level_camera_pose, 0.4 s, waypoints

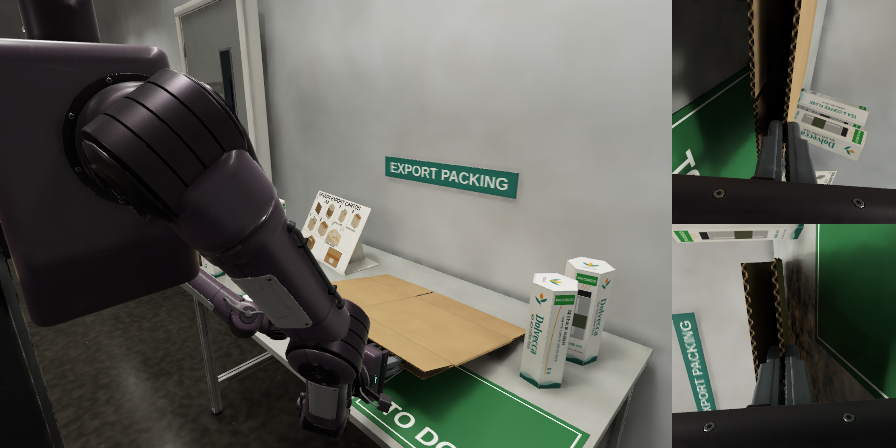R 129 601 771, 75 23 62, -15 97 -18, 3. L 32 575 864, 85 38 35, 31 -92 26, 3. Base. Camera 725, -1 32 95, 100 3 0
R532650443575523562485597482003 L508644466585538535531408526003 B500500500

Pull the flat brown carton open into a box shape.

R531635441574526562500592462000 L507624465585540534532409527000
